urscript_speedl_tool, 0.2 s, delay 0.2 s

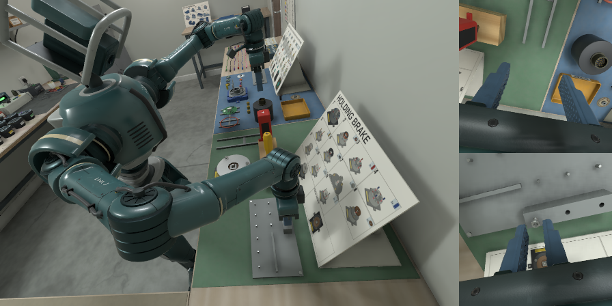R 47 565 356, 0 100 0, 3 0 100, 20. L 38 372 812, 0 100 0, 3 0 100, 62. Base. Camera 637, -13 64 76, 98 20 0

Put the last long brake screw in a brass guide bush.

speedl(in_tool([-0.003, -0.001, 0.013, 0.00, 0.00, 0.00]), a=5) # right
rq_move(209) # right
speedl(in_tool([0.000, 0.000, 0.000, 0.00, 0.00, 0.00]), a=5) # left
rq_move(110) # left
set_base([0.000, 0.000, 0.00])
